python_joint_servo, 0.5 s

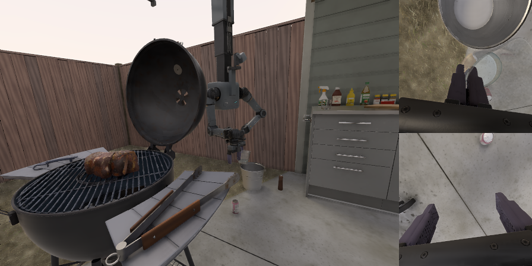R joints 4 1 17 97 0 -101 -17, 438 -366 603, 0 0 -100, 0 100 0, 94. L joints 23 45 -112 111 -5 -62 17, 81 165 461, 8 -1 -100, 100 -5 8, 8. Torso joints 267. Base. Camera 1243 -1290 1085, -78 59 -21, 61 79 -6
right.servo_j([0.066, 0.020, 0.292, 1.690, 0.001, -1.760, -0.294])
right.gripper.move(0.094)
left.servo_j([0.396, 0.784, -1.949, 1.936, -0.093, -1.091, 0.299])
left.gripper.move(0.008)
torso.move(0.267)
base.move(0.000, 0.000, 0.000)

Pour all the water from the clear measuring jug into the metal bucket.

right.servo_j([0.067, 0.020, 0.292, 1.689, 0.001, -1.758, -0.294])
left.servo_j([0.447, 0.899, -2.086, 1.827, 0.171, -0.512, 0.181])
left.gripper.move(0.000)
